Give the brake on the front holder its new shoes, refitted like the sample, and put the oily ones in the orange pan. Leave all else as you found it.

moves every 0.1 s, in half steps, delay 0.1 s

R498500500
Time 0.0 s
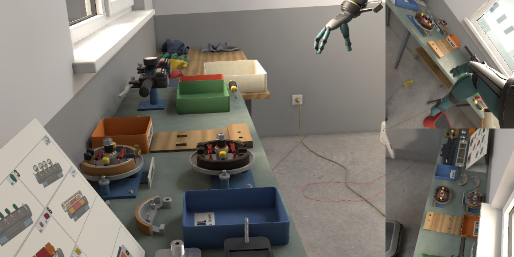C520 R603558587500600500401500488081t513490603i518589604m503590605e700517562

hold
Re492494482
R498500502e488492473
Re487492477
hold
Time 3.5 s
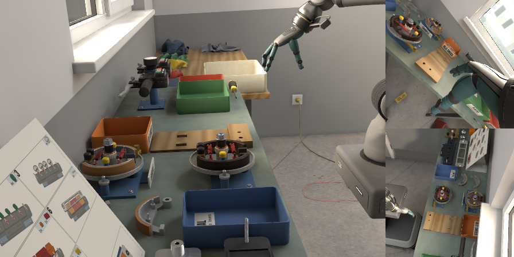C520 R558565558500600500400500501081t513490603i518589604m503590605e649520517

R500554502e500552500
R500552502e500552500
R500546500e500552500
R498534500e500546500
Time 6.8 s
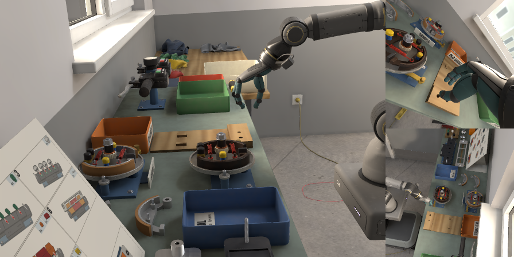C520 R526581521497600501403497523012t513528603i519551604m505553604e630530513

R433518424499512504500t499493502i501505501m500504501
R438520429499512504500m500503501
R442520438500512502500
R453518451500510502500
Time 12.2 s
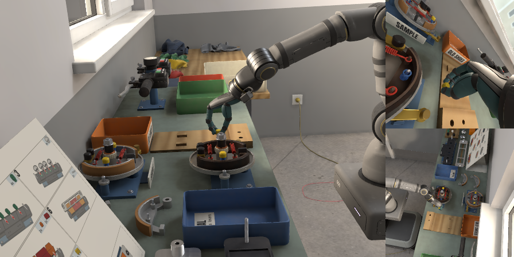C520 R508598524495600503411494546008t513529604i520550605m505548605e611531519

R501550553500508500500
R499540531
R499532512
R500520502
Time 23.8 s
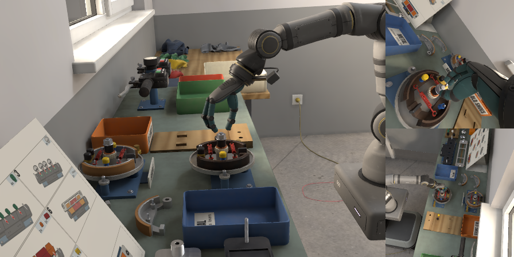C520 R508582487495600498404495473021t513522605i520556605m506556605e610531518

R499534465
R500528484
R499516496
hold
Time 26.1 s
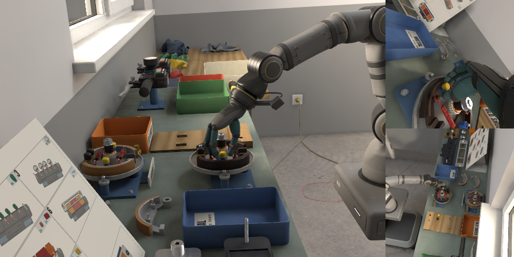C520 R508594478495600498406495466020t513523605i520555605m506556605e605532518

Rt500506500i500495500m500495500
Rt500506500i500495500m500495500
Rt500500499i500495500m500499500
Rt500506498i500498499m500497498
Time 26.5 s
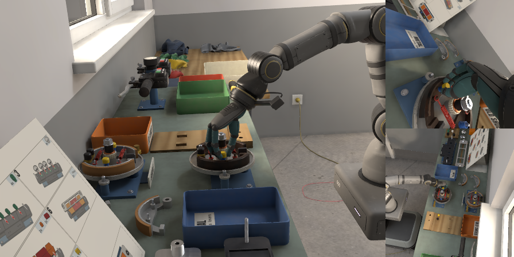C520 R508594478495600498406495466010t513528605i520550606m506551606e605532518

R500500502t501513496i499496498m499494497
Rt502519493i498493497m499491496
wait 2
R498490502i498492497
R498484502t502519493i498491497m500491496
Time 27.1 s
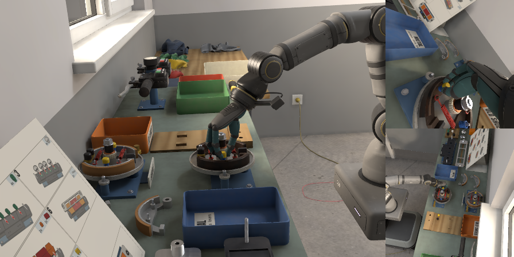C520 R508594478496600498406495466007t513530604i520549605m505550605e605532518

R498478502
R500478502t501516494i499492497m500492496
R500486502
hold
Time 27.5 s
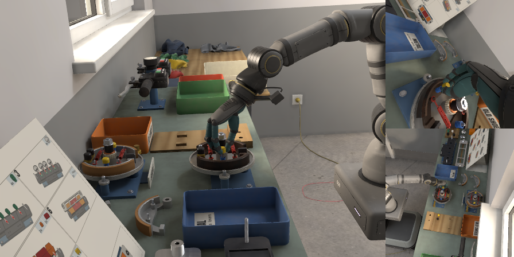C520 R508591478495600498406495466007t513530604i520549605m506550605e606532518

hold
hold
R499478504t501515495i498493498m499493497
R499458512t501513496i498494498
R500442545500498502500t501512496i498495498m499494498
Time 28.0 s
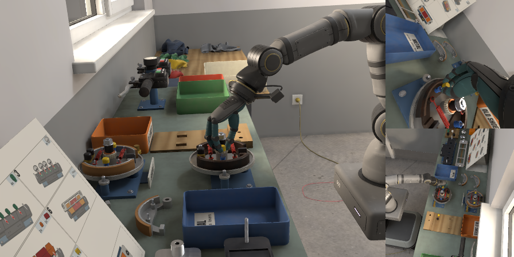C520 R508590478496600498406495466007t513530604i521549605m506550605e606532518

R501444580t501511497m500495498
R502466613500496500500t501510497
R501492627500494500500i499495498
R501518635t501510497m500495498
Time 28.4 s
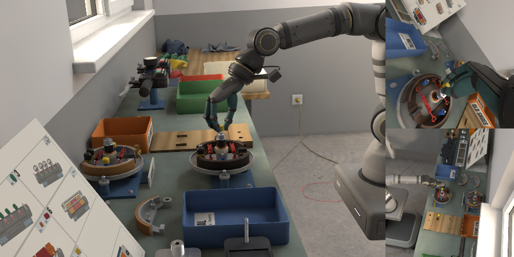C520 R508581489495600498407494465008t513529605i520549605m505550606e610531518

R501532635500496500500
R501542633500496500500t501511496
R500550631500494500500
R500556629e477508548
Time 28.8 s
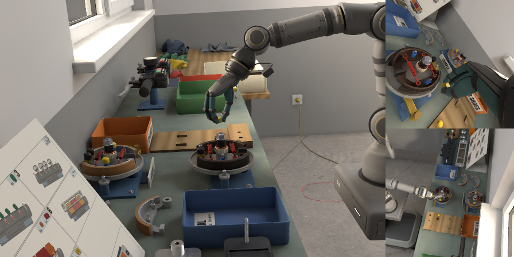C520 R508585513495600498408494462008t513529605i520549605m505550606e611531521

R501560627500496500500
R502564623500496500500
R501566615500496500500
R500564594500496500500t500510497
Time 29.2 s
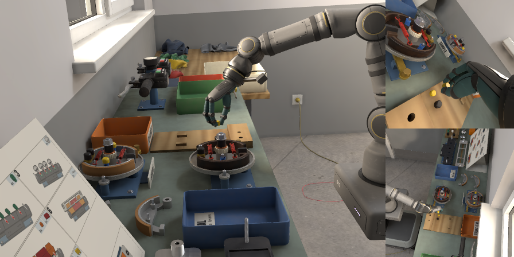C520 R508595535495600497409494459008t513530604i520549605m505550606e607532530

R499556569
R499546541
R500536518
hold
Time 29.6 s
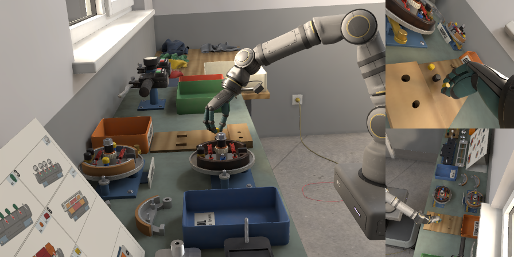C520 R508606549495600497410494458008t512529605i520549605m505550606e603536538

hold
R500502500
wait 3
Rt501507498i499496499m500496498
Rt500502499i500499499m500499499
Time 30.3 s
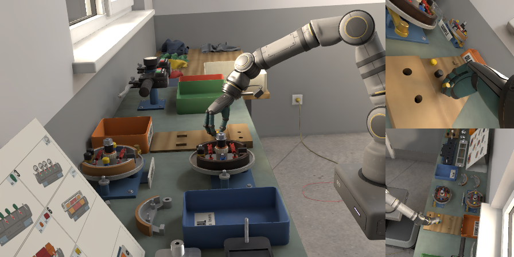C520 R508608549495600497410494458008t512530604i520549605m505550606e602536539

Rt500499500i500501500m500501500
Rt500499500i500501500m500501500
Rt500498500i500502500m500502500
Rt500497500i500502500m500502500
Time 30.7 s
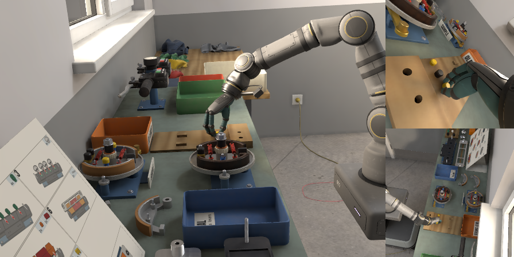C520 R508608549495600497410494458010t512529604i520551605m505552606e602536539

Rt500493500i500506500m500505500
Rt500492500
Ri500503500
Rt501494500
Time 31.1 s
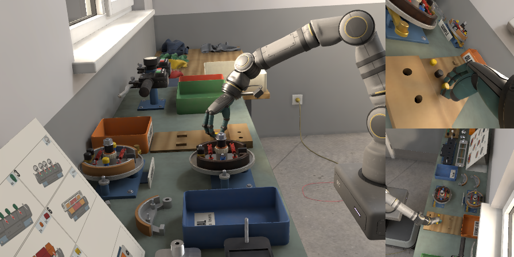C520 R508608549495600497410494458019t512525604i520556605m505556606e602536539

R500498500m500500499
R500486500
R499472496500498500500t500499501
R493458468500492500500t500502500
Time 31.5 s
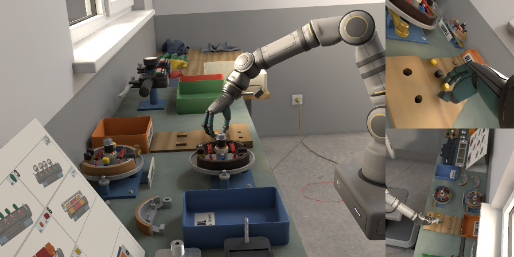C520 R508608549495600497410494458025t513519604i520556605m505557605e602536539

R484452435500486500500t500503500
R477450401500478500500
R474454384500474500500
R472458375500472500500
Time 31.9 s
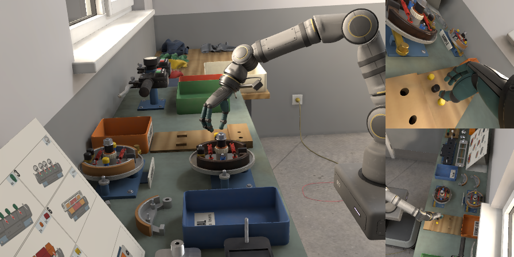C520 R506600540495600497413494451023t513521604i520556605m505557605e602535536

R473462371500472500500
R471464371500470500500
R473466371500470500500
R471470371500470500500
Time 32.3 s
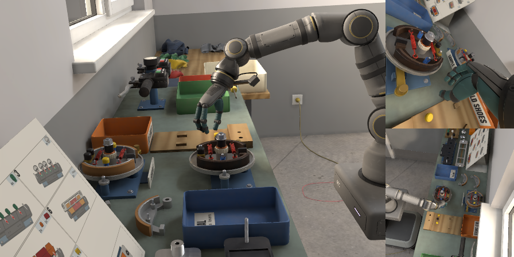C520 R502593518496600496423495437022t513522604i520556605m505557605e599535532

R473476373500472500500
R475482388500476500500
R481490410500480500500
R487498438500486500500
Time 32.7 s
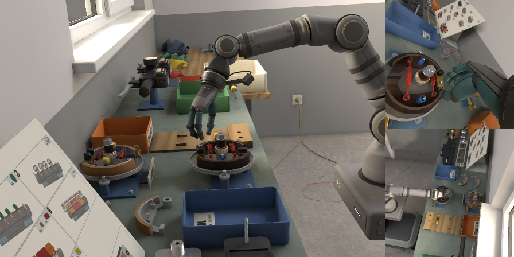C520 R497589495497600496435495424022t513522604i520556605m505557605e591539529

R492504461500490502500
R496504483
hold
R500500500498500500500
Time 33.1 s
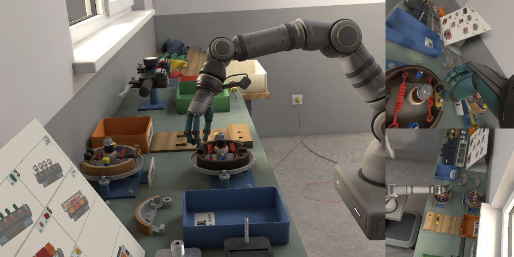C520 R495589487497600496440495420022t513522604i520556605m505557605e587541528

R500500502
R500500502
hold
hold
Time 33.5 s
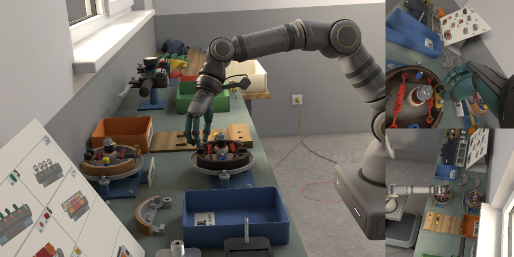C520 R495589486497600495440495420022t513522604i520556605m505557605e586541528

R500512500
R500526500
R500532502502502500500
R502526502
R502514502
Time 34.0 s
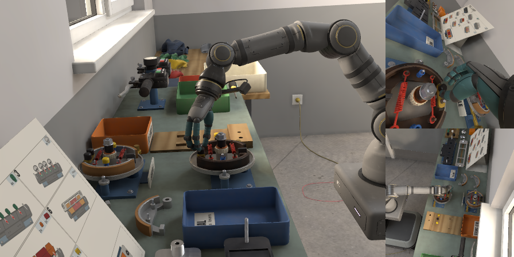C520 R495592486497600496440495420022t513522604i520556605m505557605e586541528

hold
hold
R500500500
hold
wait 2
